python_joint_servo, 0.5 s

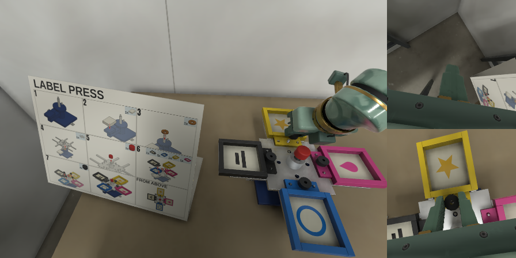R joints 99 61 -92 132 -147 95 45, 477 -241 142, 46 0 -89, -1 -100 0, 24. L joints -42 61 74 139 114 -129 -73, 301 519 188, 30 30 -90, 71 -70 1, 0. Torso joints 281. Base. Head 4 49. Camera 167 5 492, 65 4 -76, 7 -100 0
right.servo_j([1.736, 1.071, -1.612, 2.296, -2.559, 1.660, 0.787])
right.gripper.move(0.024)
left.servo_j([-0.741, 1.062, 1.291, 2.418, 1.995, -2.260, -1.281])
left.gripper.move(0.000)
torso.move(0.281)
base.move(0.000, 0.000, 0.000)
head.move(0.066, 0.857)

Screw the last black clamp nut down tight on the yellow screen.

right.servo_j([1.746, 1.057, -1.654, 2.294, -2.572, 1.635, 0.822])
right.gripper.move(0.000)
